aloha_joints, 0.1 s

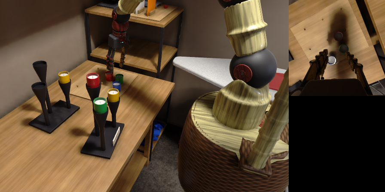R joints 27 28 30 79 2 34 -2, 630 -307 133, 14 -6 -99, -44 -90 -1, 62. Torso joints 258. Base. Camera 141 703 728, 25 -78 -57, -94 -34 5
[0.479, 0.496, 0.520, 1.386, 0.026, 0.587, -0.039, 0.47, 0.258, 0.000, 0.000, 0.000]

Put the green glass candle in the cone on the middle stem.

[0.512, 0.530, 0.538, 1.373, 0.002, 0.531, 0.025, 0.47, 0.258, 0.000, 0.000, 0.000]
